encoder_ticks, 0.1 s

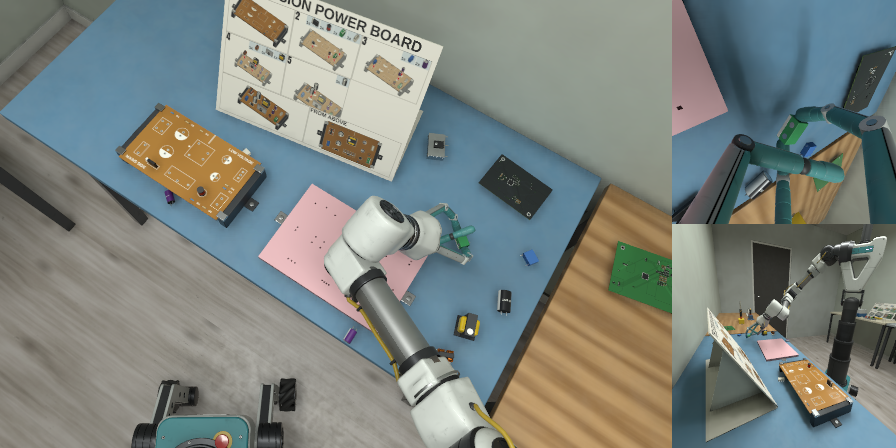R joints 6 47 -35 95 4 -86 110, 469 -553 36, 17 -62 -77, 21 -74 64, 52, tips 0 54 154, 19 10 200, -20 10 200. Torso joints 480. Base. Camera 160 -290 983, 34 -3 -94, -1 -100 3
2119,2583,1649,3134,2091,1065,3296,52,0,54,154,19,10,200,-20,10,200,480,0,0,2048

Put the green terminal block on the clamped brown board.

2012,2761,1694,3284,2256,1250,3122,38,0,54,154,13,9,199,-13,9,198,479,0,0,2048
